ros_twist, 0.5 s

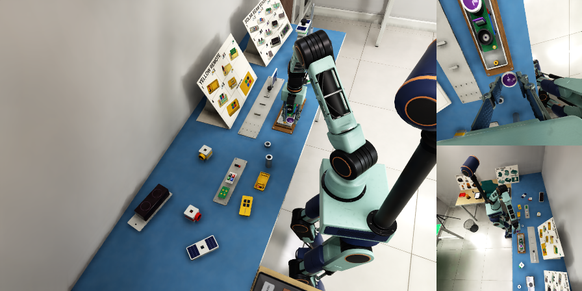R 222 -416 904, 0 1 -100, -97 23 0, 39. Base. Camera 265 686 2036, 18 -61 -77, -98 -19 -8

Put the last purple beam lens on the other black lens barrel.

twist: {linear: {x: 0.009, y: -0.204, z: -0.006}, angular: {x: 0.00, y: 0.00, z: 0.00}}
gripper: {position: 0.029}
cmd_vel: {linear: {x: 0.000, y: 0.000}, angular: {z: 0.000}}
